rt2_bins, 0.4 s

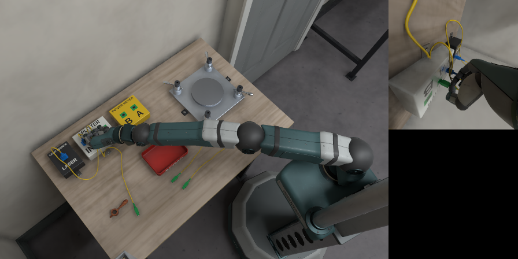R 586 724 72, 87 25 -43, -28 96 0, 0, tips 17 37 106, 19 52 108, 7 44 69. Base. Camera -10 668 1199, 35 -24 -91, -45 -89 6

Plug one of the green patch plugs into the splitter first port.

0 129 127 126 128 128 128 254 128 128 128 128 128 128 128 128 126 128 128 128
